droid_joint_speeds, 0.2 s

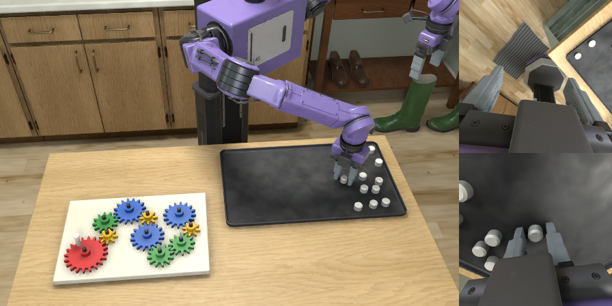R joints 109 21 55 81 -44 -79 146, 564 -109 891, 0 0 -100, -96 -27 0, 33. L joints 147 20 30 78 -3 -97 53, 556 211 1125, 0 0 -100, 0 -100 0, 94. Torso joints 730. Base. Camera 1094 -1007 1912, -55 48 -68, 66 75 -1

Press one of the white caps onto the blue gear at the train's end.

[0.00, 0.01, 0.00, 0.01, 0.00, 0.00, 0.00, 1.00, 0.00, 0.00, 0.00, 0.00, 0.00, 0.00, 0.00, 0.00, 0.000, 0.000, 0.000, 0.00]
